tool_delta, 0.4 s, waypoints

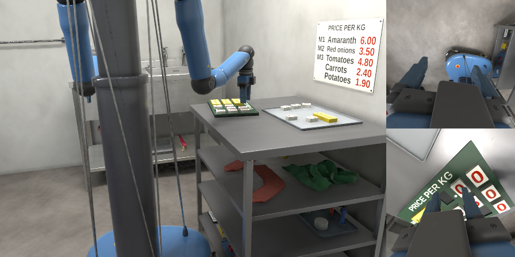R 246 331 1518, 2 100 7, -49 7 -87, 47. L -507 334 1621, 0 100 0, 100 0 -5, 94. Base. Camera 1216, -1 30 95, 100 3 0

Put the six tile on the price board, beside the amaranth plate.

R584413502510484557500 L500500500 B500500500
